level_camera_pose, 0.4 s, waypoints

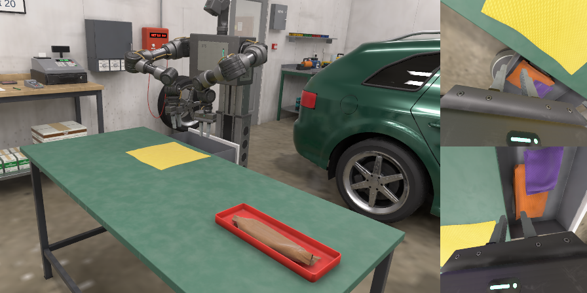R -223 511 1911, 12 99 2, 62 -9 78, 29. L -57 510 1746, -1 100 -1, -90 -1 44, 29. Base. Camera 1389, 2 31 95, 100 -5 0
R444628728512599502562491578029 L486627687499600499410499544029 B500500500

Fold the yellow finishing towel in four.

R443628718508600499567495574029 L486628674498600501400498499029
